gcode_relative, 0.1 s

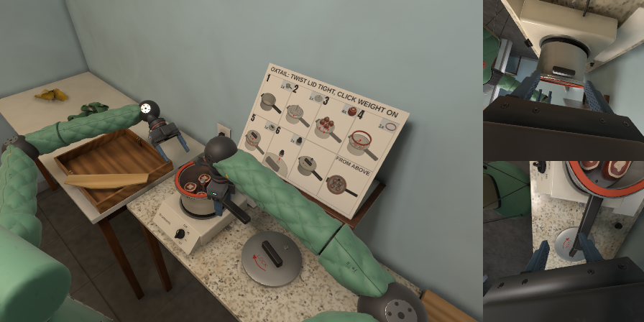R 581 -30 1032, 0 0 -100, 94 33 0, 58. L 676 312 985, -9 -81 -57, 99 -11 0, 85. Camera 173 -434 1716, 58 48 -66, 64 -76 1

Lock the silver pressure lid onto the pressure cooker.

T1 G91 G1 X-1.7 Y-20.7 Z-8.3 A0.1 B-0.1 C-2.8 S57.5
T2 G91 G1 X-0.1 Y0.1 Z0.0
